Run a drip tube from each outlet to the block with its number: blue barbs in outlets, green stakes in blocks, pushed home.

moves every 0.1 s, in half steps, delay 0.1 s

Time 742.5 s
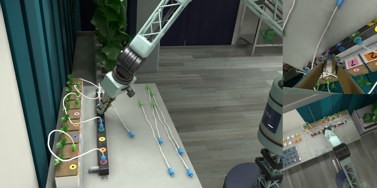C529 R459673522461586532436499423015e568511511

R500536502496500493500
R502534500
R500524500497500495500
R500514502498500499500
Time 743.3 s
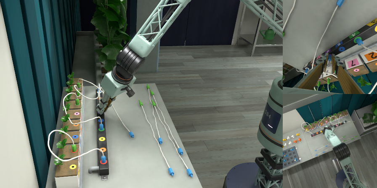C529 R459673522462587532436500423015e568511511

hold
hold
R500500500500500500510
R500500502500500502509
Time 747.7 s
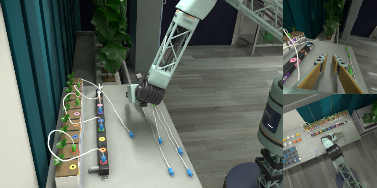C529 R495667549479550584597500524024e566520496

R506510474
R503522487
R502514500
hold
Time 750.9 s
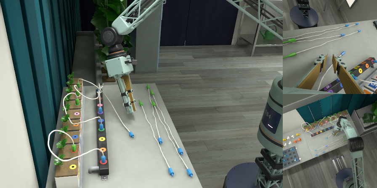C529 R491670519529586457455473415024e557523549

R470512479474542453500
R472510478475538451500
R472512478479532450500
R476512477483526449500
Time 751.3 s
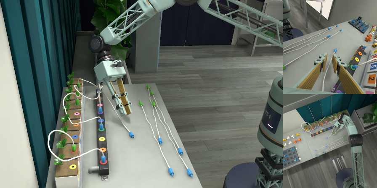C529 R484671515541567438427483434024e546548557

R477520475486520454500
R482526469489512464500
R491524473493506479500
R500518484
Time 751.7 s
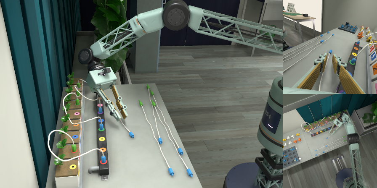C529 R480675510550552431419500441024e540569558

hold
hold
hold
hold
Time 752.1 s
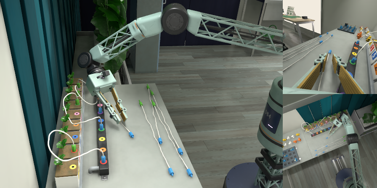C529 R480676509550551430419500442024e539573558

hold
R517502479498510500500
R537504458498520499500
R548506447500526500500
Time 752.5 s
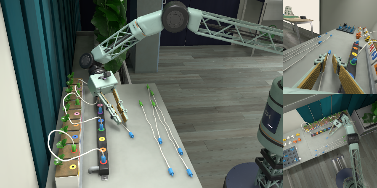C529 R483677506547549427416500446024e540571558

R547516447502526501500
R539524457502520500500
R520530474
R506524490
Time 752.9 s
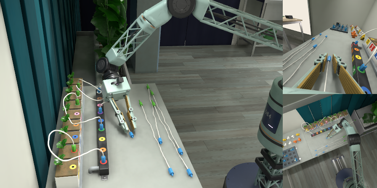C529 R492681496535549420408500460024e544554556

R501510496
hold
hold
R500500500500500500476
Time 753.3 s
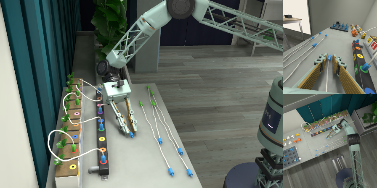C529 R492683496535549420408500460024e544555555

hold
hold
hold
hold
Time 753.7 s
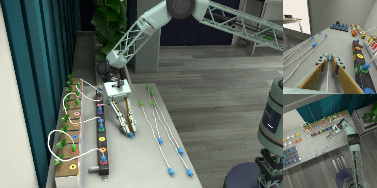C529 R492683496535550420408500460015e544555555

hold
hold
hold
R498488500505498503500
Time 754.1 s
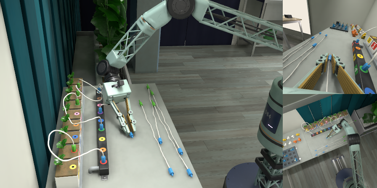C529 R492683496535549420408500460015e544555555

R498476500512498505500
R497468503530494513500
R493472504546490519500
R487470505558486527500
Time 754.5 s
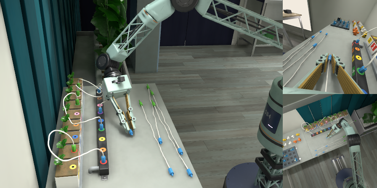C529 R491677496533564430410500457015e548541550

R481472507561484530500
R476470510562482532500
R472472511562482534500
R470470512560480534500
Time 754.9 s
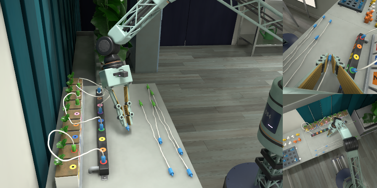C529 R487673498524589460414500449015e556524537

R469470510559478537500
R468470510555476538500
R468468510550476537500
R466468513546476536500
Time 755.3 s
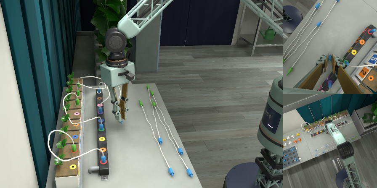C529 R481667501504600498423501436015e567509520

R466468511539476533500
R463474509535474532500
R459482510530474530500
R453492512526474529500
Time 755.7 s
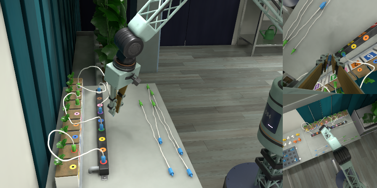C529 R473661504480596521435503424015e575502509

R451498510523476525500
R457514502516482521500
R465528499510488514500
R477526500
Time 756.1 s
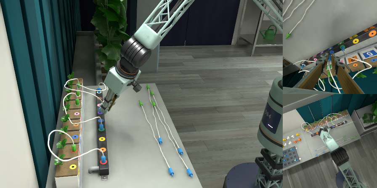C529 R463663505461587529447505416015e575504504

R489512499
R498502500500498502500
R500502500
R500502500500500502500
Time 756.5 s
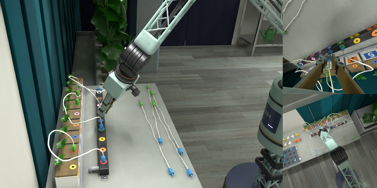C529 R462664505460587530448505415015e574505503

hold
R500500500
hold
R500502500
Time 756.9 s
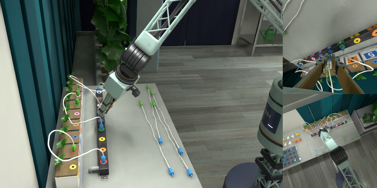C529 R462665505459586530448505415015e574505503

R500520500
R500536500
R498536500
R500524500
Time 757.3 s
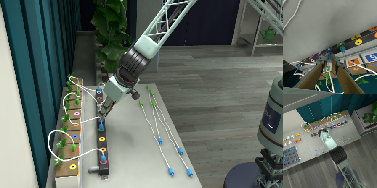C529 R462670505459586530448505415015e572509502

R502520500494500501500
R502528501488500501500
R502534501
R502538500492500494500
